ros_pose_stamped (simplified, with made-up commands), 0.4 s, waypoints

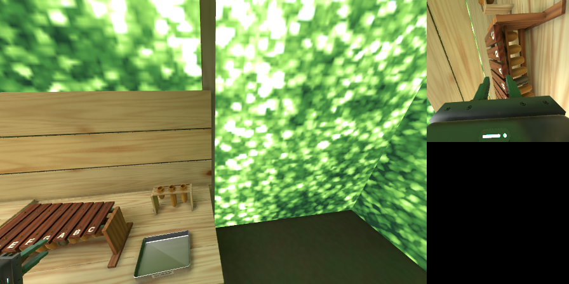R 534 -198 250, 33 -88 -33, -6 33 -94, 36. Base. Camera -141 -88 808, 27 -87 -41, -96 -30 0
pose: {position: {x: 0.5335, y: -0.1976, z: 0.2500}, orientation: {x: -0.121, y: 0.805, z: -0.568, w: 0.121}}
gripper: {position: 0.0360}
base: {forward: 0.0000, left: 0.0000, turn_left: 0.000}

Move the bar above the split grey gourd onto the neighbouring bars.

pose: {position: {x: 0.6226, y: -0.1419, z: 0.2108}, orientation: {x: -0.147, y: 0.691, z: -0.692, w: 0.148}}
base: {forward: 0.0001, left: 0.0001, turn_left: 0.000}
